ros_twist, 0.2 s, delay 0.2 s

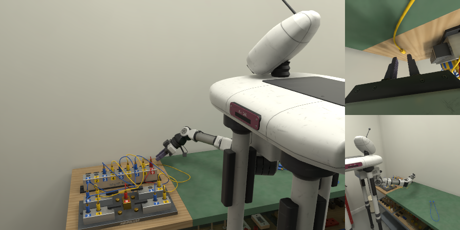R 943 215 53, 21 73 -65, -96 27 -1, 26. Base. Camera -578 532 774, 92 -25 -29, -27 -96 -2

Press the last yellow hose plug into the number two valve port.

twist: {linear: {x: 0.020, y: 0.081, z: -0.022}, angular: {x: 0.00, y: 0.00, z: 0.00}}
gripper: {position: 0.026}
cmd_vel: {linear: {x: 0.000, y: 0.000}, angular: {z: 0.00}}
